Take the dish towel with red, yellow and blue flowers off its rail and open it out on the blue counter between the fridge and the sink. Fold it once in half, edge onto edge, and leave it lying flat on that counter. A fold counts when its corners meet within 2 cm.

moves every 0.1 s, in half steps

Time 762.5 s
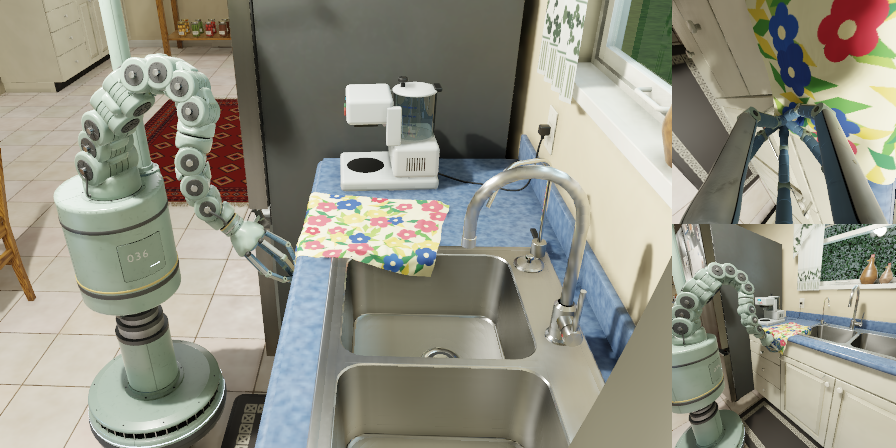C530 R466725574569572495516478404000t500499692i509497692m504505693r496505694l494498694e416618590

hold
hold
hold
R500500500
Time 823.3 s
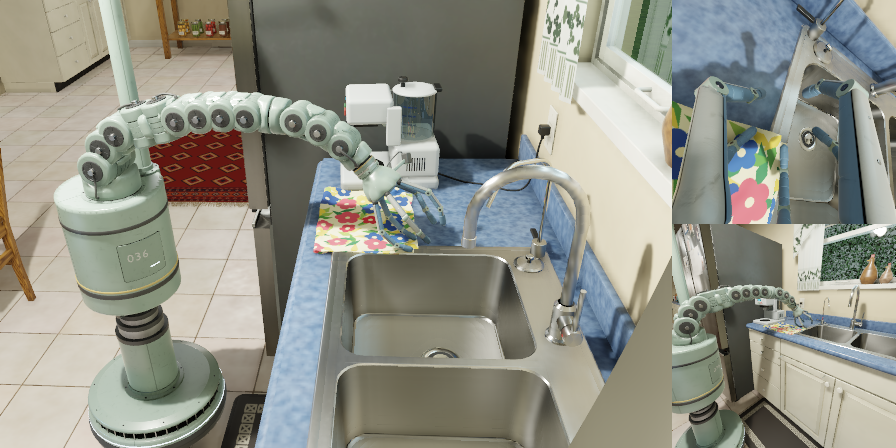C530 R548686559565572477452515414086t500450691i548484692m530541691r472539691l453485691e447620591

R496504498t500512500i489504500m493490500r507490500l511504500
R496502500500502500500t500510500i490503500m494492500r503496500l504501500
R494504496500502500500t500505500i495502500m497496500r502497500l504501500
R496506498498502500500t500501500m499499500r502498500
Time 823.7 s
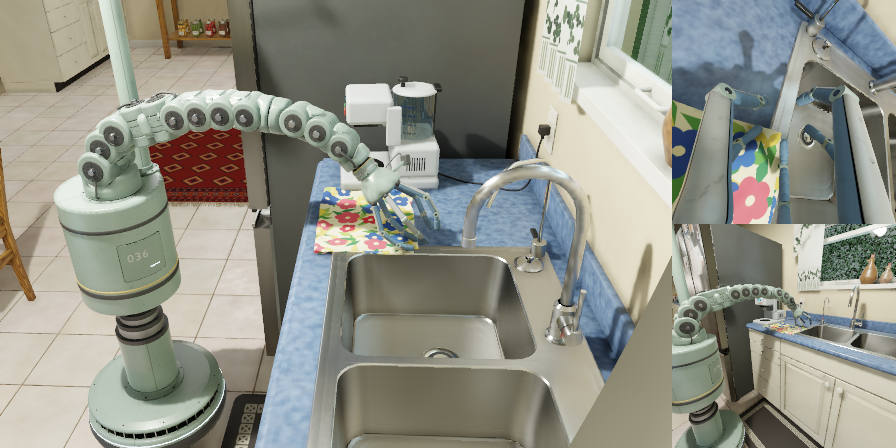C530 R547687558565572475450515414066t500461691i537488692m523532691r477532692l462488691e447619592

R496504498498504500500t500507498i490503497m494492498r507490497l511504498
R496504498t500501500i498501500m499499500r501499500l501500500
R496506496500504500500l499500501
R496504498i504499501
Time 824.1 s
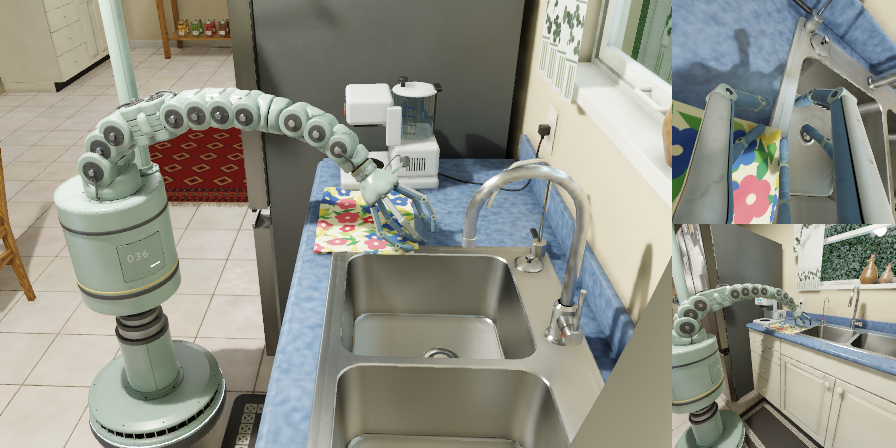C530 R546688558564572473448514416061t500463691i535489691m522530691r479529691l465489691e446619593

R496504498498504502500
R496504498r499501500
R498504498498502500500
R496504496498502500500r499502500l498499500
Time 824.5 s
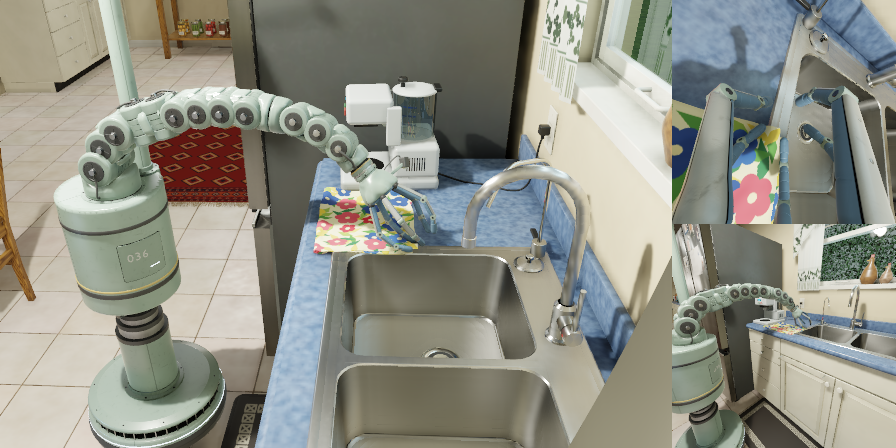C530 R545688557563572471447513416062t500462691i536488691m522530691r479529691l466489691e447619594

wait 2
Rr498503501l496499501
Rl496499501
Rr497504501l495498501
hold
Rl495498501
R500494500
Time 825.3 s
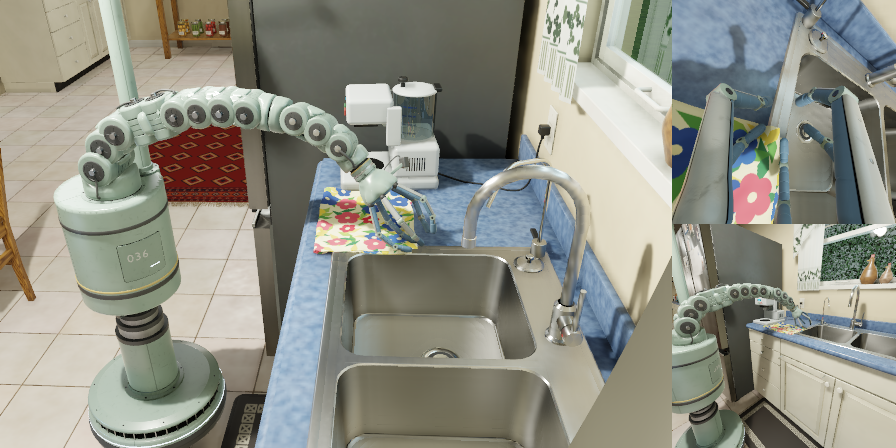C530 R545688557563572470446513416062t500462691i536488691m522530691r478530691l466489691e447618594

R500474500l494498501
R500464502504502500500
R502468504510506498500r501499500l501500500
R501482512516510499500l503501500
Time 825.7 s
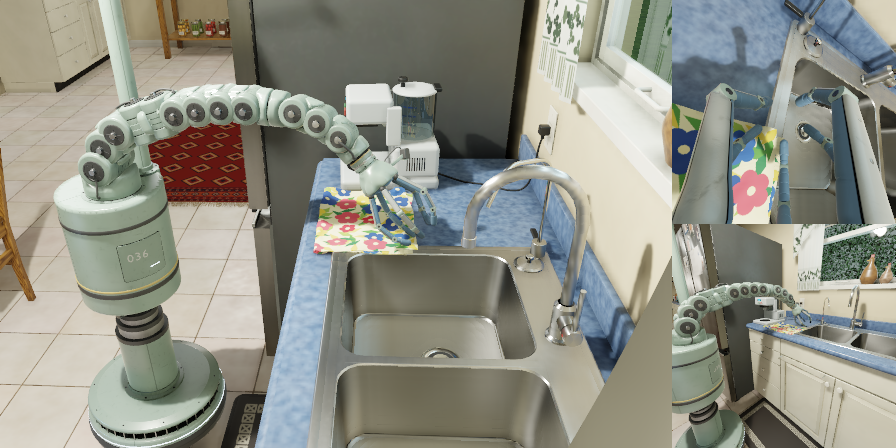C530 R545682558563573472445516418065t500462691i536488691m522530691r476533692l460487692e446616594

R503488526524512499500r501498499l504501499e506506508
R506490542528514497500
R507496556530514497500r501499500l501500500
R509494568530516497500
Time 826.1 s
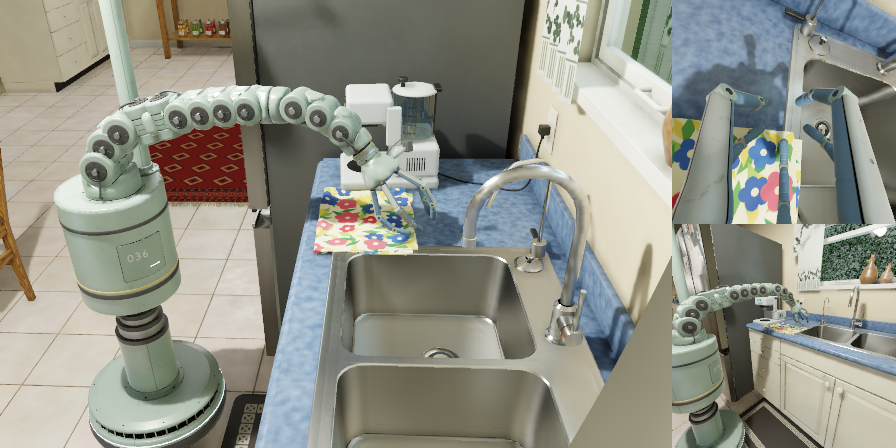C530 R546681566562576480438531428063t500462691i536488691m522531691r478531691l464488691e447617596

R510492581530516499500
R512496595528514499500
R513498603528514497500
R510496585522512497500
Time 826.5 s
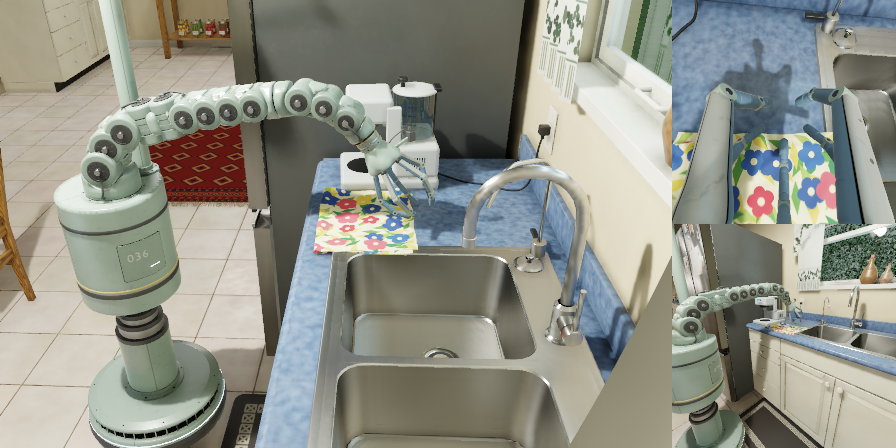C530 R548680586561579490431546444063t500462691i536488691m522531691r478530691l464488692e449617605

R506498544512506499500
hold
hold
hold
hold
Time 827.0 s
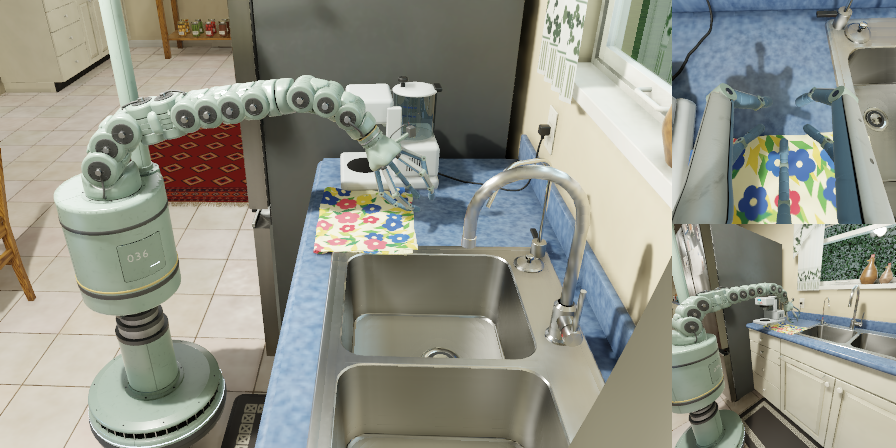C530 R549680592561579492430549448063t500462691i536488691m522531691r478530691l464488692e449617607

Rt500512500i513496500m508511500r506491500l488496500
Rt500507503i517495502m510514502r504495503l483495502
Rt500508502i517495501m510514501r504495502l483495501
Rt500511500i517495500m510514500r505493501l483495500
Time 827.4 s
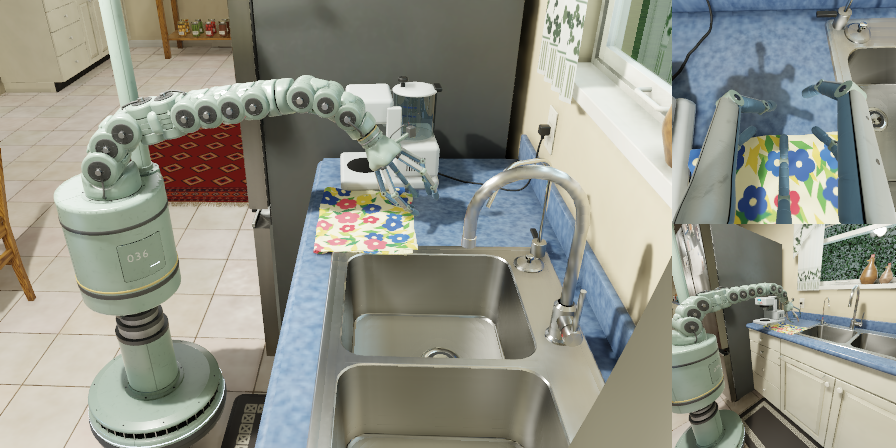C530 R549680592561579492430549448063t500471694i552483693m532544693r482525694l448483693e449617607

Rt500514498i517494499m510514499r507491499l483494499
Rt500513499i517494499m510514499r507490499l483494499
Rt500508499i517494498m508511499r507490498l483494498
Ri515495498m506508500l483494497
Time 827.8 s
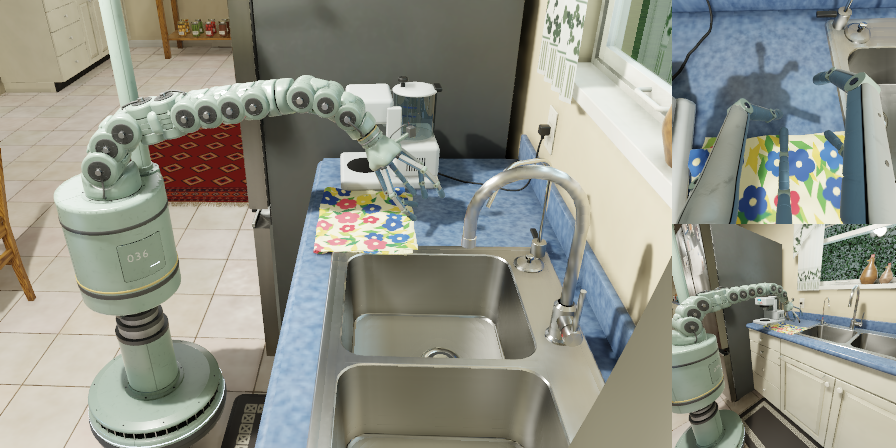C530 R549680592561579492430549448056t500488692i574476691m545561692r491512692l426476692e449617607

Ri512496498l483494496
Ri509497499l483495495
Ri507498499l485495495
Ri506498500l489496497
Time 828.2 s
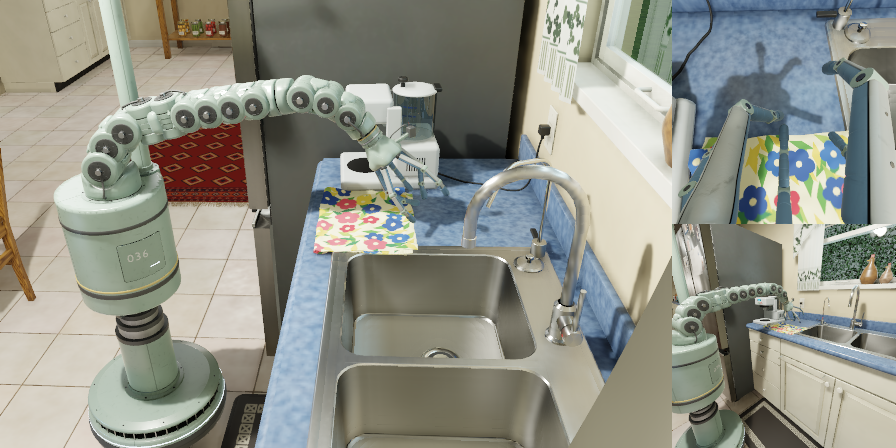C530 R549680592561579492430549448056t500489692i588471690m548566692r493509692l403469686e449617607

Ri506498500l492497498
R502504502500502500500i506498499l493498498
R504510504500504500500i507498499l493498498
R506516508500506500500i507498498l494498498
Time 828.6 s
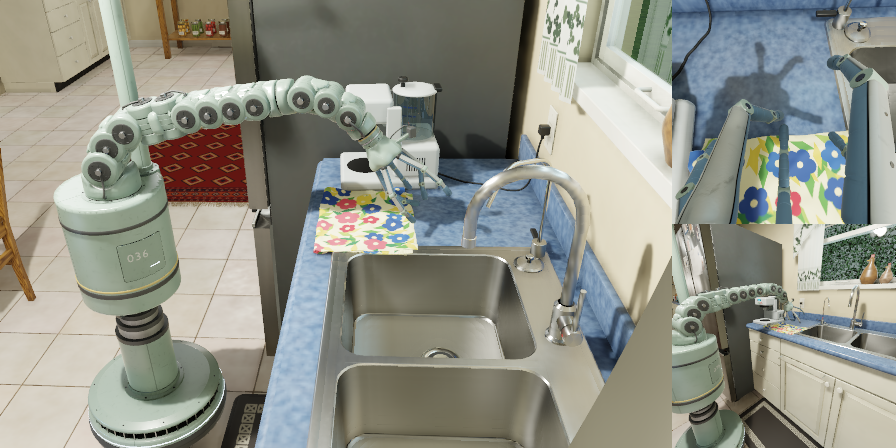C530 R550680592561579491429549449056t500489692i597468689m548566692r494509692l393465683e450618608

R506518508500506500500i506498498l494498498
R506520508500506500500i506498498l494498498
R506520506500506502500i505498499l494498498
R504514506i505498499l494498497
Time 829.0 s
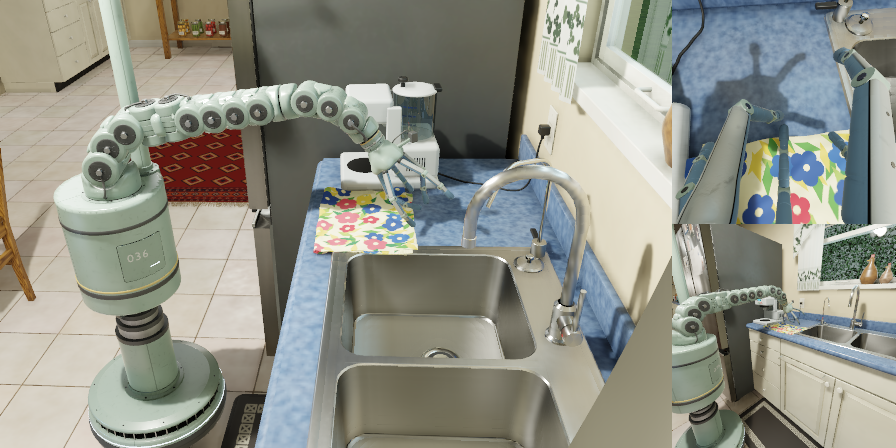C530 R551684593560579489427549452056t500489692i606466686m548566692r494509692l384462680e452623610

R504504504500502500500i504499499l494498497
Rl494498497
R500502500
hold
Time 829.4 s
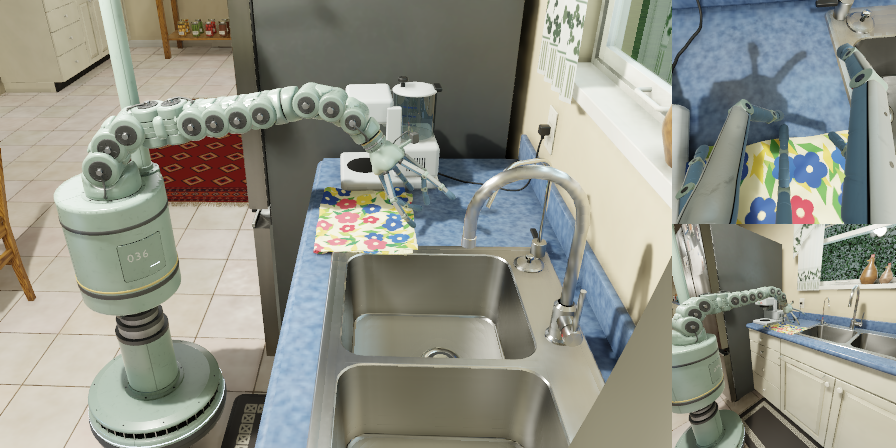C530 R551685594560579488426549453056t500489692i609464685m548566692r494509692l377460677e452625611

R498502500
R500508500
R500514500
R500516498
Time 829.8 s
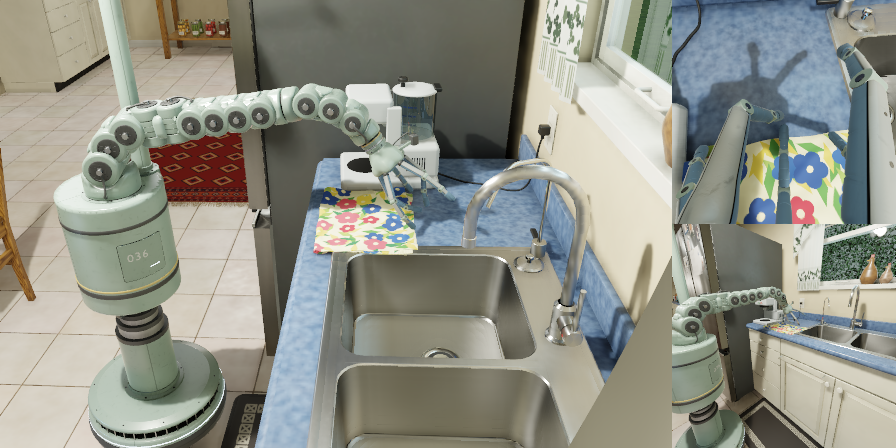C530 R551686594560579488426549453056t500489692i609464685m548566692r494509692l376460677e452625611

R500516498
R502514500498500498500
R502514500
R500510502
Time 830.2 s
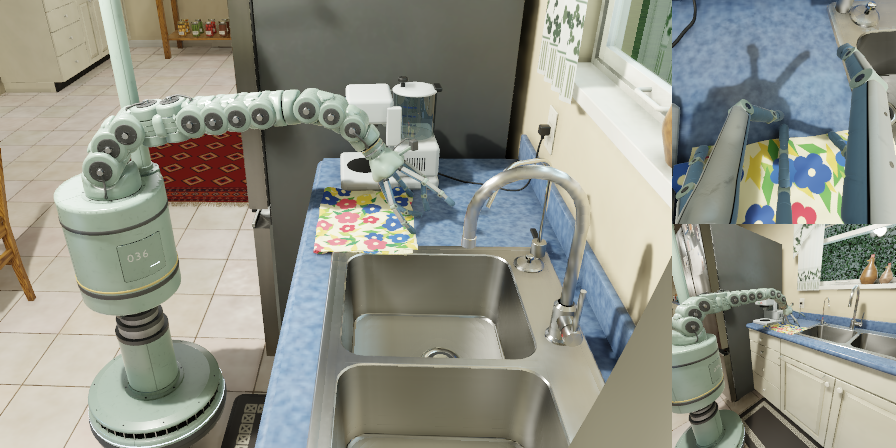C530 R551690594561579488427549453056t500489692i609464685m548566692r494509692l376460677e452625611

hold
Rm500501499
hold
hold
R498504502498500502500m501501500
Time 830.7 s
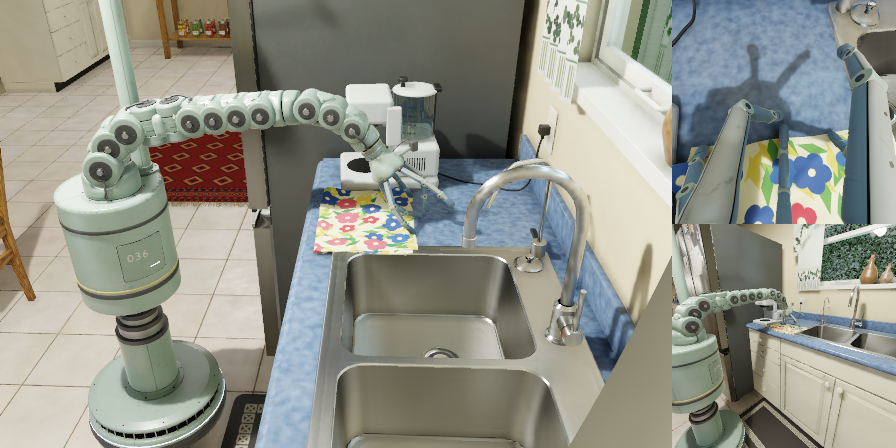C530 R551690594561578488427549453056t500489692i609464685m548566691r494509692l376460676e452625611

hold
Rm500501501
R500504500l501500501
Rm499499500l501500500
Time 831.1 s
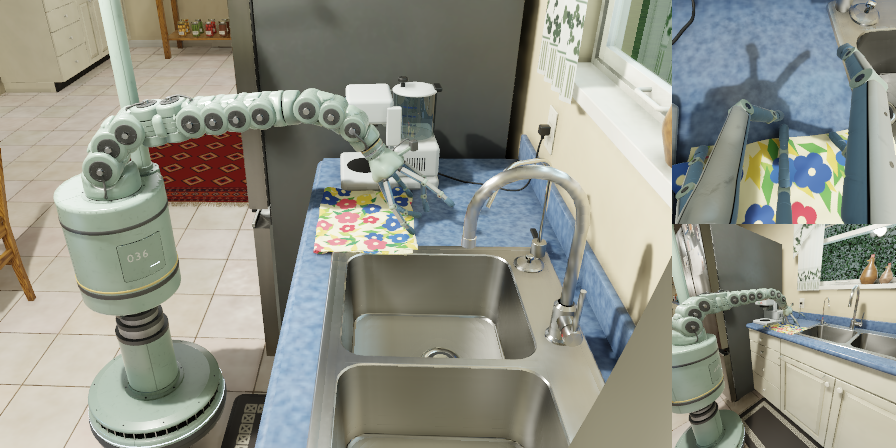C530 R551690594560579487426549453057t500489692i609464685m548567692r494509692l376460676e452625612

R500504500498500500500m499498500
hold
hold
Rm503504501
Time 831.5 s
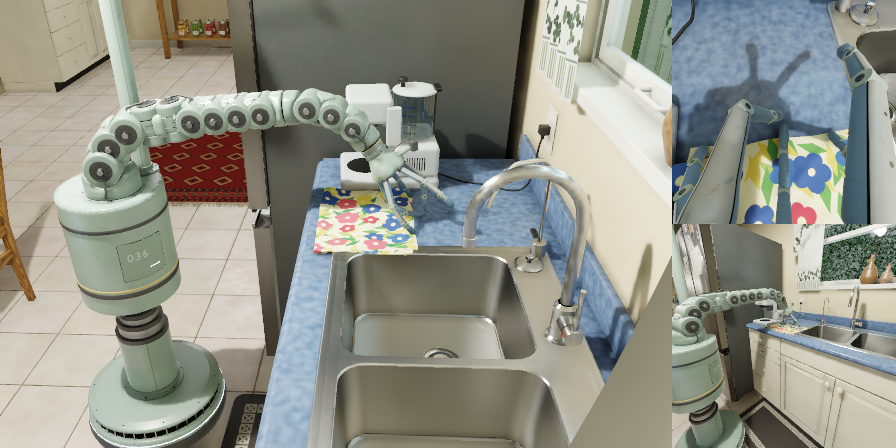C530 R551690593560579487427549453056t500489692i609464685m548565691r494509692l376460676e452625612

hold
Rm503504500
Rm505507499
Rm506509498
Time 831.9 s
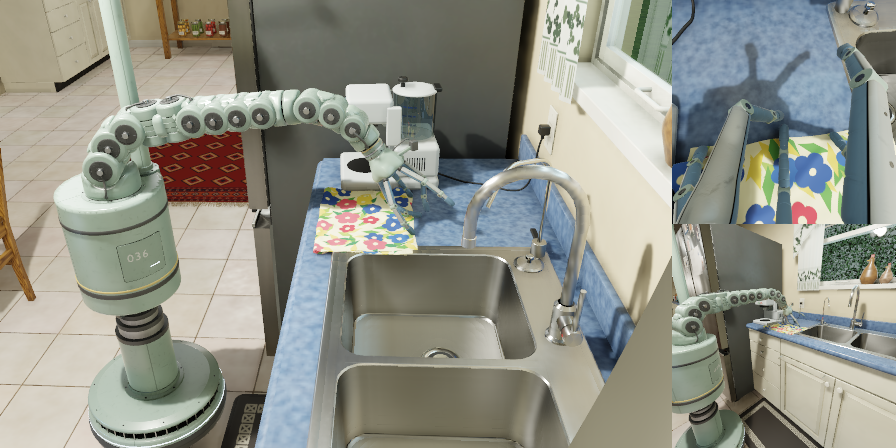C530 R551690594560579487427548452059t500489692i609464685m550569692r494509692l376460676e452625612

Rm507509498
Rm507509497
Rm506508498
hold
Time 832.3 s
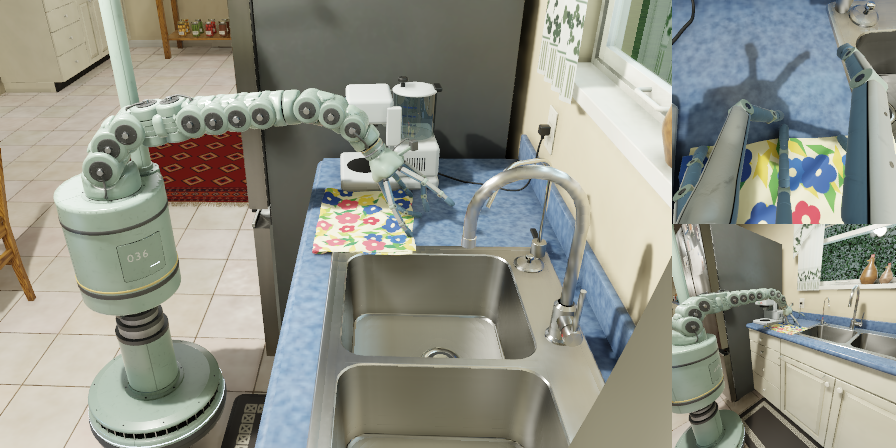C530 R551690594560579487427548452068t500489692i609464685m558580690r494509692l376460676e452625612

Rm500500501
Rm495494503
Rm492489504
Rm492489504
Rm493491503
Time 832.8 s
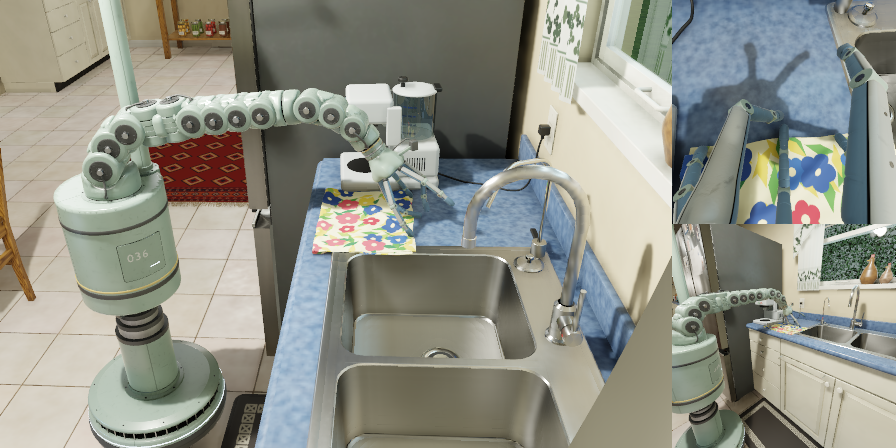C530 R551689593560579486426548452063t500489692i609464685m554574693r494509692l376460676e452625612

Rm496494501
Rm499498499
Rm502503497
Rm506508496
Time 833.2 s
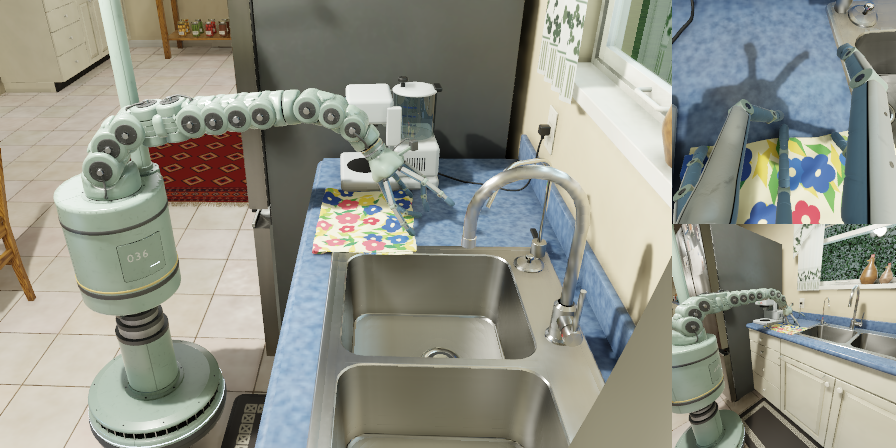C530 R551690593560579487427548452061t500489692i609464685m552571692r494509692l376460676e452625612

Rm508512496l502501502
Rl503501503
Rm502503500l504501504
Rm498497502
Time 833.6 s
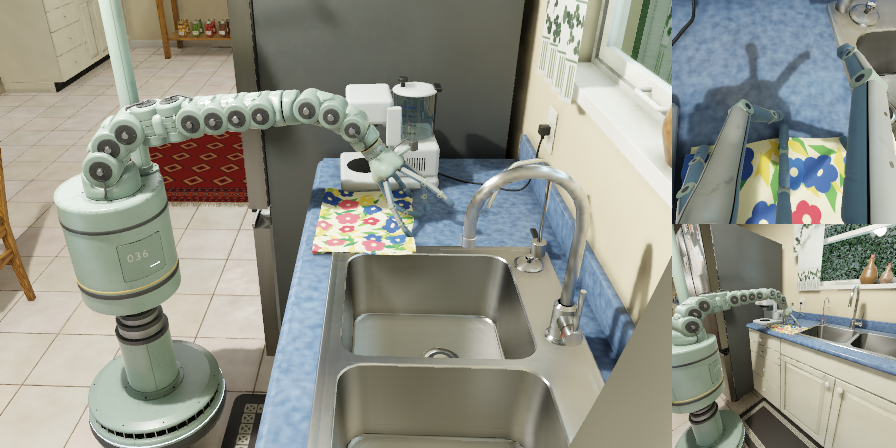C530 R551690594560579487427549453069t500489692i609464685m559582689r494509692l377460677e452625612

Rm495493504
Rm491488505l503501501
Rm490486505l500500499
Rm491487504
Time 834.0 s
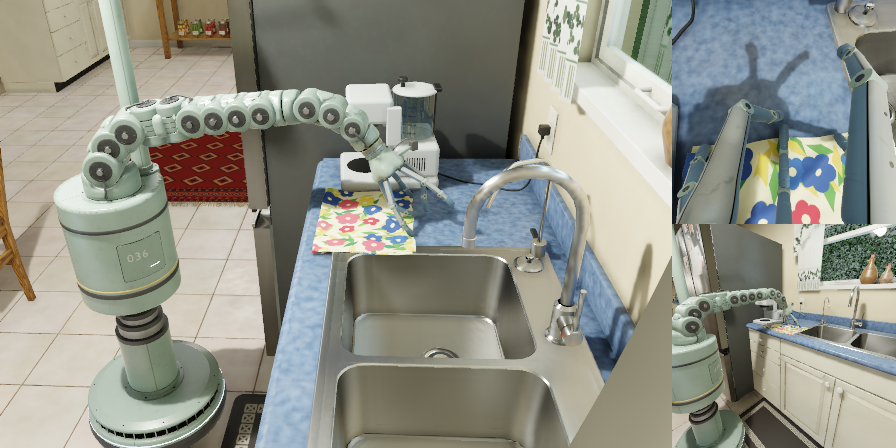C530 R551689593560579487427548452062t500489692i609464685m553573693r494509692l378460677e452625612

Rm494492502
Rm499499499
Rm505507496
Rm508511496
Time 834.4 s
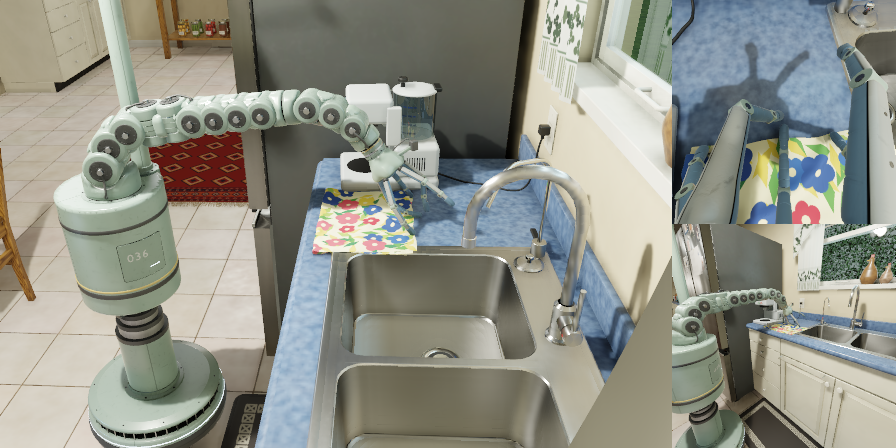C530 R551690593560579487427548452061t500489692i609464685m552571692r494509692l377460677e452625612

Rm500500502
hold
Rm496495504
Rm496495504
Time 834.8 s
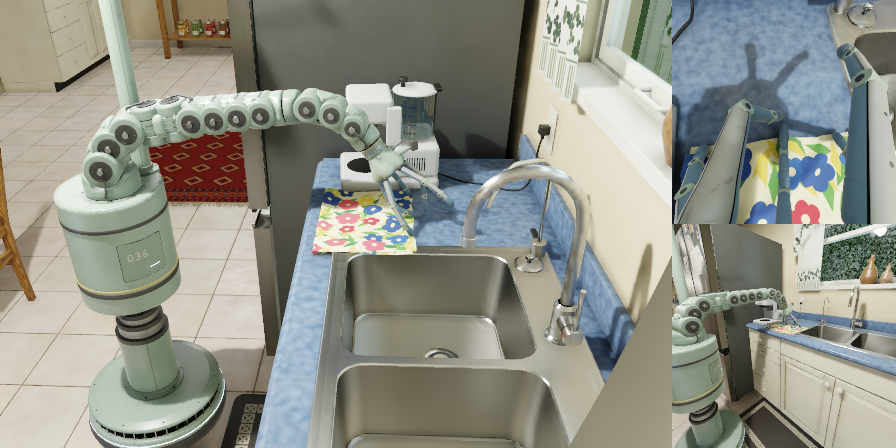C530 R551689593560579486426548452062t500489692i609464685m553573694r494509692l376460676e452625612

hold
Rm496495504
Rm498497502
Rm501502501
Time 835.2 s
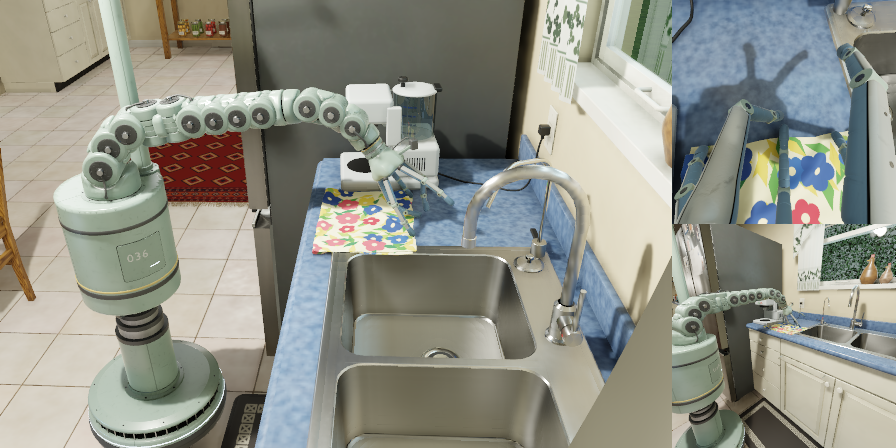C530 R551689593560579485426548452062t500489692i609464685m552572696r494509692l376460676e452625613

Rm506508497
Rm510514494
Rm510514493
Rm509513493
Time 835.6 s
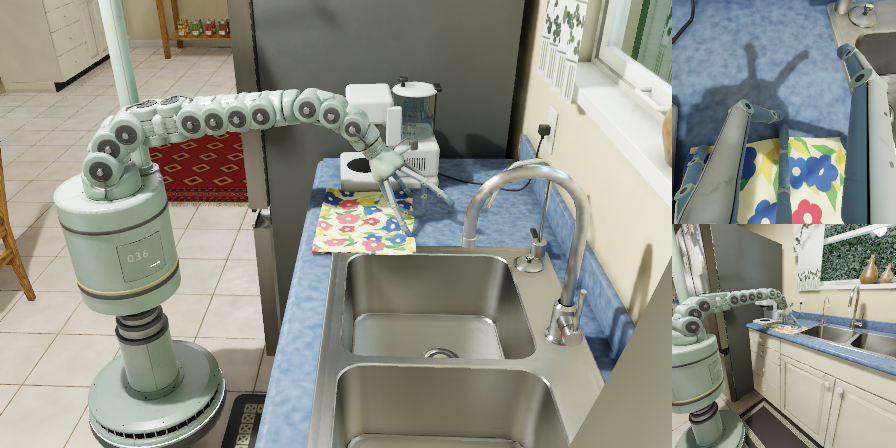C530 R551689594560579486426548452073t500489692i609464685m562585691r494509692l376460676e452625612

Rm502502499
Rm497495503l502501502
Rm495493504l501500501
Rm495493503
